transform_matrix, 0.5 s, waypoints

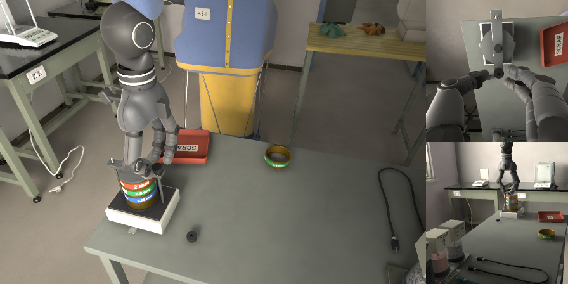R 902 45 178, 0 0 -100, -99 16 0, 31, tips 0 -27 176, 15 26 178, -15 26 178. Base. Camera 1289 267 580, -75 -19 -63, -24 97 -1
matrix: -0.157 -0.988 0.003 0.902 -0.988 0.157 0.005 0.045 -0.005 -0.002 -1.000 0.178; gripper: 0.031; thumb: 0.000 -0.027 0.176; index: 0.015 0.026 0.178; middle: -0.015 0.026 0.178
base: 0.000 0.000 0.000

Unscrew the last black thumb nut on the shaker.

matrix: -0.915 -0.404 0.000 0.900 -0.404 0.915 0.005 0.043 -0.002 0.005 -1.000 0.177; index: 0.015 0.027 0.177
